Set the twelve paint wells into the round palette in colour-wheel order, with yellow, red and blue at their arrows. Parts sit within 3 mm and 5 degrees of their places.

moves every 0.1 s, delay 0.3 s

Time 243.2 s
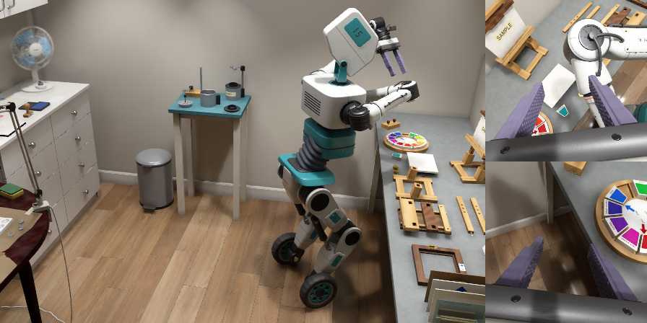C527 R668776899542577549575500434070e694698821 L691686849533577445415500448070e648686936

L511554501500527499500
L506559501500522499500
L503560501500516499500
L502561501500512500500
L501561501500510500500
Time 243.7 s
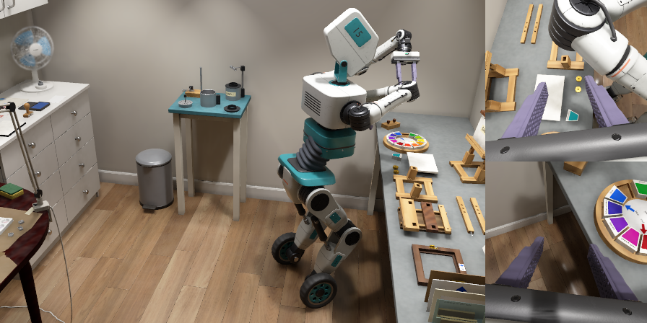C527 R669776899542577549575500434070e694698821 L702706849498576435400500503059e659703929

L500561501501508500500
L500561501501506500500
L500561500500505499500
L500561500500504500500
L500560501500503500500
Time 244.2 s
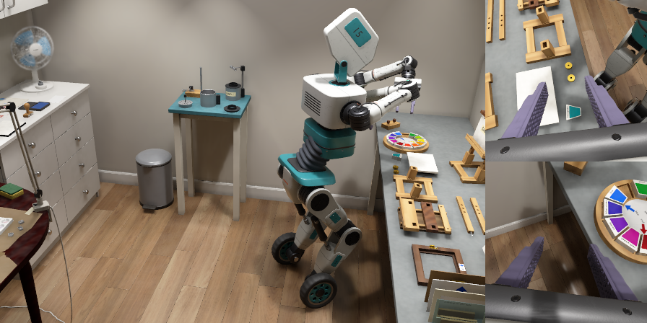C527 R668776899542577549575500434070e694698821 L703739849483576438404500527059e660723930

L500561500500502500500
L500559500501502500500
L500548500
L500534500
L500518501500500499500
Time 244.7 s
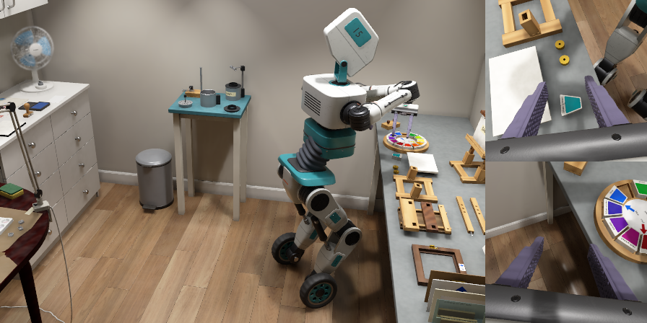C527 R668776899542577549575500434070e694698821 L702773849478576439406500534059e656740930

hold
hold
hold
hold
L500507500
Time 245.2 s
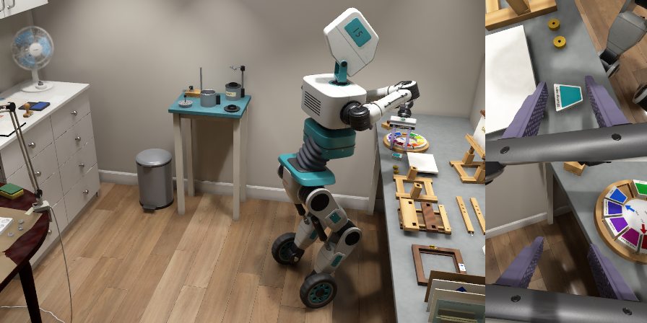C527 R668776899542577549575500434070e694698821 L702789849478576439406500535059e654747929

L500515500
L499518499
L500517499500499500460
L500512500500499500460
L500506500500500500460
hold
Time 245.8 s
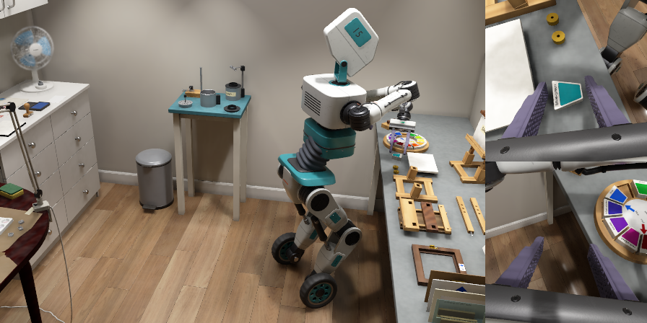C527 R668776899542577549575500434070e694698821 L702794849478576440406500535059e653749928

L500500500500500500460
L500500500500500500490
L500500500500500500490
L500500500500500500490
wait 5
L501489502500498500500
L504479506500495500500
L510472518500486499500
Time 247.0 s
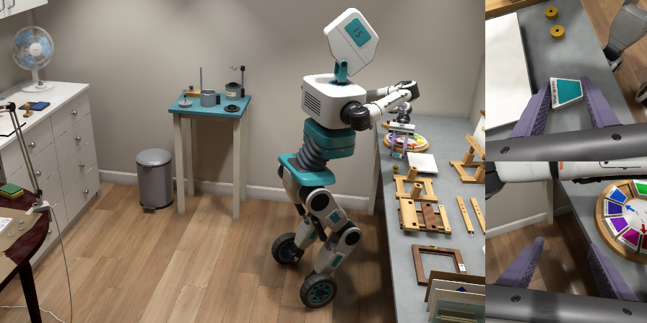C527 R668776899542577549575500434070e694698821 L702797849478576439406500534047e652750928

L516472530500477499500
L519478536499472498500
L520487537499471498500
L520493537500470498500
L519495537500470498500
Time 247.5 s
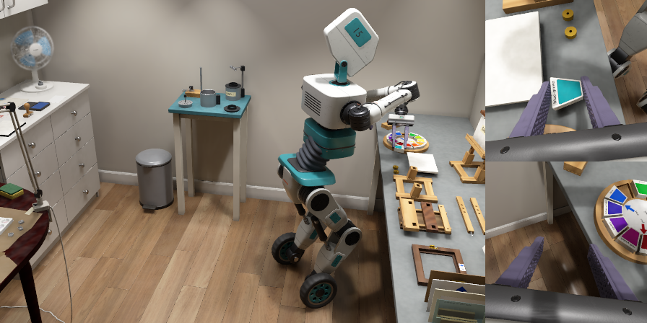C527 R669776899542577549575500434070e694698821 L707786857492577437401501514047e648747937

L519497537500470498500
L519499538501470498500
L518499539502470498500
L518500540502470498500
L518501541501470498500
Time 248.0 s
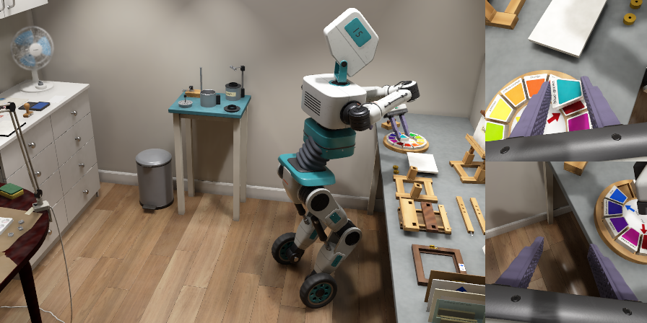C527 R668776899542577549575500434070e694698821 L717782877530576443409505459047e633746952

L518502542501470499500
L517503543502470499500
L516505543502471499500
L512508534502476499500
L508509522501482500500
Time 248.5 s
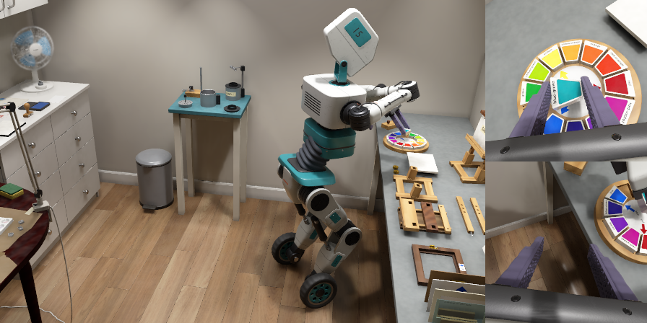C527 R668776899542577549575500434070e694698821 L728782899558576471446510417047e625745958

L503506510501490500500
L500502503
hold
L500500500
L500501500
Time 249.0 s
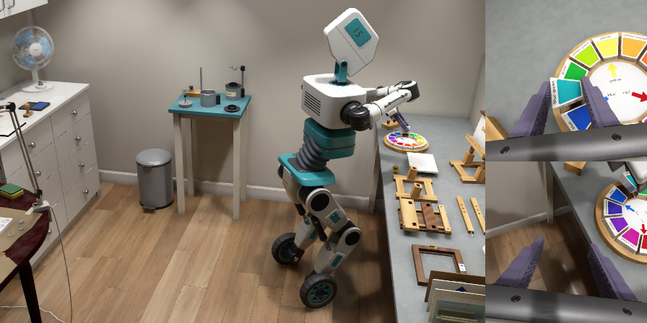C527 R669776899542577549575500434070e694698821 L733786915565576497481512403047e626747956

L500508500
L500515500
L500515499
L500510499
L500506498
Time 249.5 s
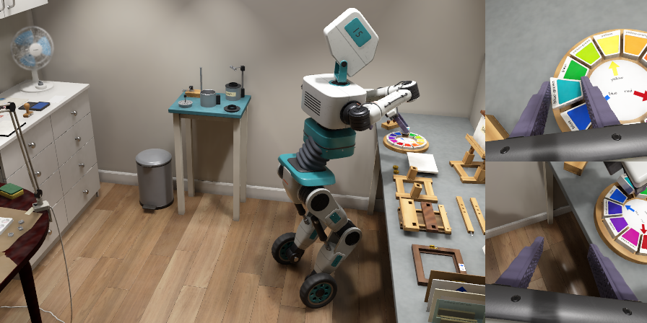C527 R668776899542577549575500434070e694698821 L733788915565576497481513403047e626748956

L500502496499500500500
L500502497497500501500
L500502500494500501500
L500503500492500502500
L500503501492500501500
